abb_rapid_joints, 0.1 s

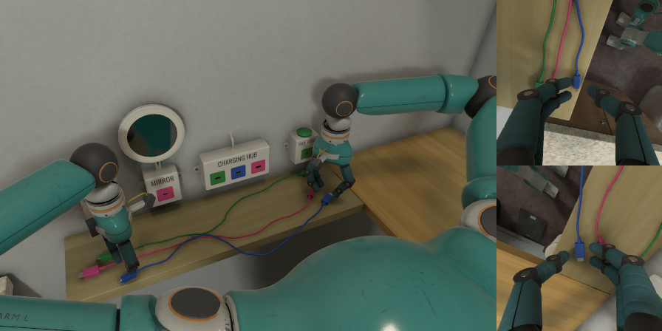R joints 124 71 -78 120 106 -89 40, 430 -146 52, -1 -1 -100, 80 60 -2, 29, tips 0 -24 145, 12 22 147, -12 22 147. L joints 97 111 -55 133 111 -89 70, 356 330 58, -2 1 -100, -94 -34 1, 22, tips 0 20 146, 12 -19 147, -12 -19 147. Torso joints 359. Base. Camera -145 229 641, 75 -23 -62, -30 -95 -1
T_ROB_R: MoveAbsJ [124.5,70.6,-78.0,120.1,106.5,-88.9,40.4], vmax, fine, tool0;
T_ROB_R: g_MoveTo 28.9;
T_ROB_R: Set_thumb [0.0,-23.5,145.5];
T_ROB_R: Set_index [11.5,22.5,146.6];
T_ROB_R: Set_middle [-11.5,22.5,146.6];
T_ROB_L: MoveAbsJ [97.2,110.6,-54.8,133.4,111.4,-89.0,70.0], vmax, fine, tool0;
T_ROB_L: g_MoveTo 21.9;
T_ROB_L: Set_thumb [0.0,20.2,145.7];
T_ROB_L: Set_index [11.5,-18.8,146.6];
T_ROB_L: Set_middle [-11.5,-18.8,146.6];
Set_torso [359.3];
Set_base [0.0,0.0,0.0];

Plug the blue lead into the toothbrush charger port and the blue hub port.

T_ROB_R: MoveAbsJ [123.1,70.3,-78.6,121.0,104.9,-87.6,41.1], vmax, fine, tool0;
T_ROB_R: g_MoveTo 29.5;
T_ROB_R: Set_thumb [0.0,-24.0,145.8];
T_ROB_R: Set_index [11.5,22.9,146.7];
T_ROB_R: Set_middle [-11.5,22.9,146.7];
T_ROB_L: MoveAbsJ [95.6,110.7,-55.9,133.7,110.0,-86.6,69.5], vmax, fine, tool0;
T_ROB_L: g_MoveTo 22.0;
T_ROB_L: Set_thumb [0.0,20.3,145.9];
T_ROB_L: Set_index [11.5,-18.8,147.0];
T_ROB_L: Set_middle [-11.5,-18.8,147.0];
Set_base [0.0,0.1,0.0];
